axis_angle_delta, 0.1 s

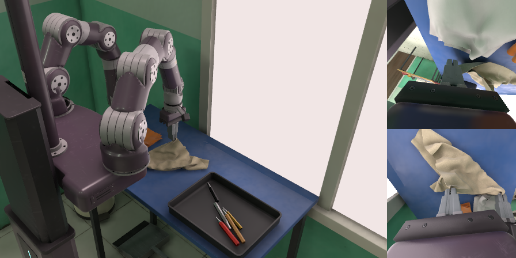R 436 23 105, -4 0 -100, -100 2 4, 2. L 284 101 53, -24 -57 -79, 97 -13 -20, 2. Base. Camera -444 -913 1041, 60 56 -58, 69 -72 1

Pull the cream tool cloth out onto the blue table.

right position: -0.1 -0.4 0.5; gripper: 0.0
left position: 0.3 0.0 0.5; rotation: 0.86 -0.42 0.29 0.9; gripper: 0.0
base: 0.0 0.0 0.0
